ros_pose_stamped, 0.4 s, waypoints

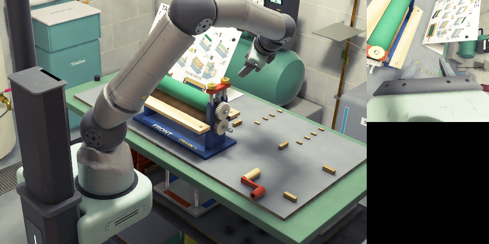R 552 -28 247, 21 64 -74, 80 33 51, 59. Base. Camera -645 -963 904, 62 61 -50, 71 -70 2
pose: {position: {x: 0.5522, y: -0.0277, z: 0.2471}, orientation: {x: -0.459, y: -0.812, z: -0.354, w: 0.072}}
gripper: {position: 0.0591}
base: {forward: 0.0000, left: 0.0000, turn_left: 0.000}

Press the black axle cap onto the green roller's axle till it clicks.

pose: {position: {x: 0.5660, y: 0.1063, z: 0.2398}, orientation: {x: -0.328, y: -0.899, z: -0.280, w: -0.078}}
base: {forward: 0.0000, left: -0.0001, turn_left: 0.000}
